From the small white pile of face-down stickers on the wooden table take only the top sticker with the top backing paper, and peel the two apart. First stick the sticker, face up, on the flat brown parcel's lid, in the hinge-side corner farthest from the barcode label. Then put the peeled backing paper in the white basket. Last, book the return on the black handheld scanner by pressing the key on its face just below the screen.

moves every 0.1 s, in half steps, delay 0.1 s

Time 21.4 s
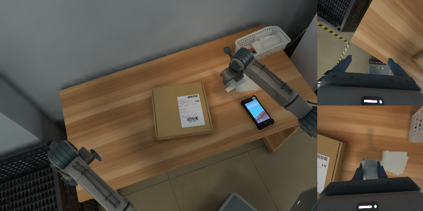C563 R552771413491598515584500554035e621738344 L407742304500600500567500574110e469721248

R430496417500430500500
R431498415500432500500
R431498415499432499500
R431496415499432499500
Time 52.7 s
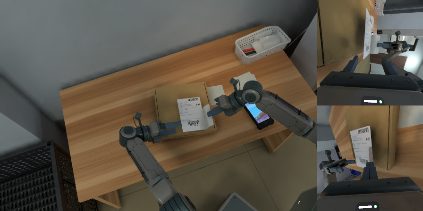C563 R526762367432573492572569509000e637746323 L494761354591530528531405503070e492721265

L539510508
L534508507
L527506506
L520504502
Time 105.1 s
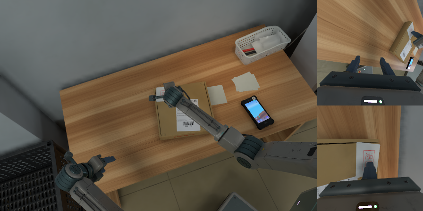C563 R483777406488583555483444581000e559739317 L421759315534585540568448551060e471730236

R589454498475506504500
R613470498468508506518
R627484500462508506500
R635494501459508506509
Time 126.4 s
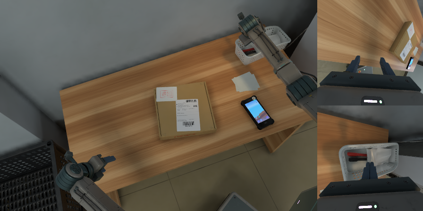C563 R591766467536587533580453537000e608717366 L422759315534585540568448552060e471730236

R475542485
R481526488501500501512
hold
R495504493
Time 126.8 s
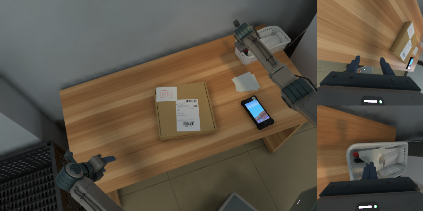C563 R587775466536587533580453537000e604719364 L422759315534585540568448552060e471730236

hold
hold
hold
hold
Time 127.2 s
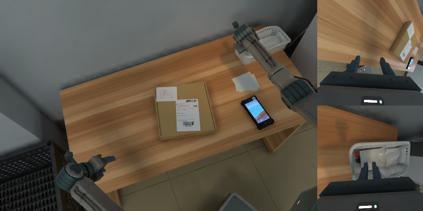C563 R586776465535587533580453537012e604720364 L422759315534585540568448552060e471730236

hold
hold
hold
R501480499
R500462497
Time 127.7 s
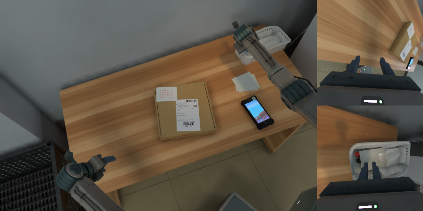C563 R586776465535587533580453537012e604720364 L422759315534585540568448552060e471730236

R501428496
R502404489500500500503
R504398460499502504500
R505412426499502507497
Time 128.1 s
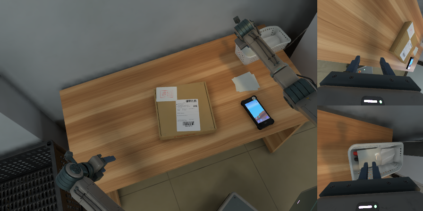C563 R586766465535587534580453537012e606719364 L422759315534585540568448552060e471730236

R508442393498502511500
R509472369496500516495
R510492359497500519500
R509502354497500519495
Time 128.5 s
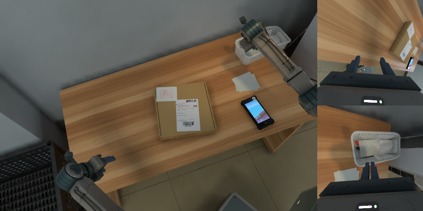C563 R587757450530590533583459537004e620723360 L422759315534585540568448552060e471730236

R509508351495502517500
R509512351492502517500
R509518351489502517500
R509522351487500518500
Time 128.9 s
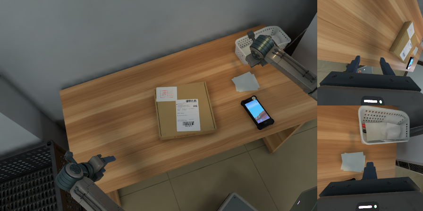C563 R589758427521593531587467537000e641725352 L422759315534585540568448552060e471730236

R509528351482500516500
R509532351479500516500
R511538352475500515500
R509542354474500514500
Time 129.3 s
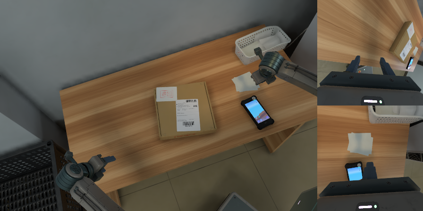C563 R590763405513596524589478540000e658720346 L422759315534585540568448552060e471730236

R509544354474500514500
R508544355474498514500
R508540364475498512500
R509536378476498511500
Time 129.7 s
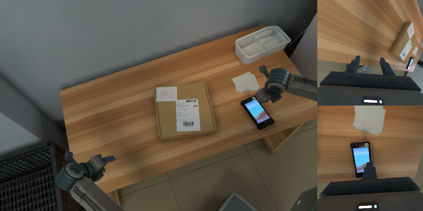C563 R591770383506599511590490543000e669715340 L422759315534585540568448552060e471730236

R507528406481500509500
R506518432486500506500
R503510462
hold
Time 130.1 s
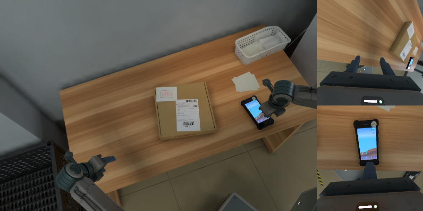C563 R592774369501600501590498544000e675713336 L422759315534585540568448552060e471730236

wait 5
R501498499
hold
hold
R501504499
R500510497
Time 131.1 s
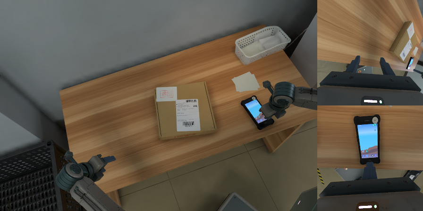C563 R592775367501600500590499544000e676713335 L422759315534585540568448552060e471730236

R501524496
R501534496
R501542496
R501542496
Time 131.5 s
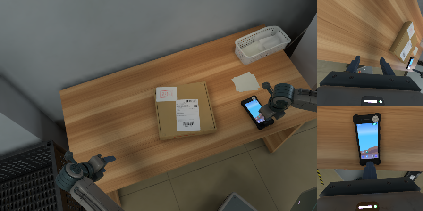C563 R592778367501600500590499544000e675716332 L422759315534585540568448552060e471730236

R501534496
R501522496
R501512496
hold
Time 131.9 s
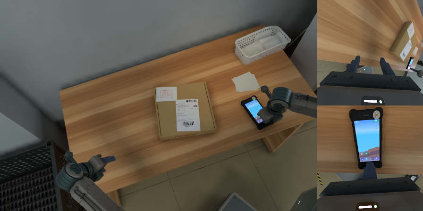C563 R592784367501600500590499544000e673722328 L422759315534585540568448552060e471730236

hold
hold
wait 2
R500500497
R500502497
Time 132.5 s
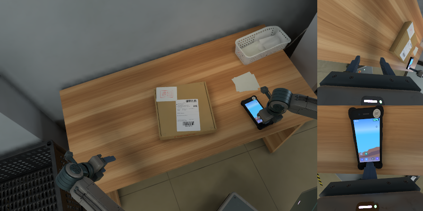C563 R592785367501600500590499544000e673723327 L422759315534585540568448552060e471730236

R499504499
R500506500
R501506499
R501506499
